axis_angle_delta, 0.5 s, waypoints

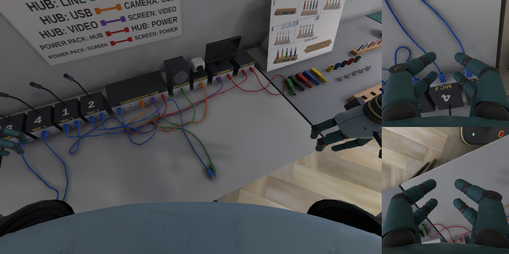R 289 -371 191, 1 0 -100, 0 100 0, 27, tips 18 -21 131, 19 22 131, -19 22 131, -19 -22 131. L 308 581 108, 1 1 -100, -13 99 1, 27, tips 18 22 131, 19 -22 131, -19 -21 131, -19 22 131. Base. Head 0 60. Camera 116 1 571, 50 0 -87, 0 -100 0

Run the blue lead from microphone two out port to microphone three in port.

right position: 0.1 0.0 0.0; rotation: -0.25 -0.91 -0.33 0.2; thumb: 0.0 -0.1 0.0; index: 0.0 0.0 0.0; middle: 0.0 0.0 0.0; ring: 0.0 -0.2 0.0
left position: 0.1 -17.1 0.1; rotation: 0.00 0.02 -1.00 44.2; gripper: 2.8; thumb: 0.0 0.0 0.0; index: 0.0 0.0 0.0; middle: 0.0 0.0 0.0; ring: 0.0 -0.1 0.0
base: 0.0 0.0 -0.1
head: 0.0 -0.1
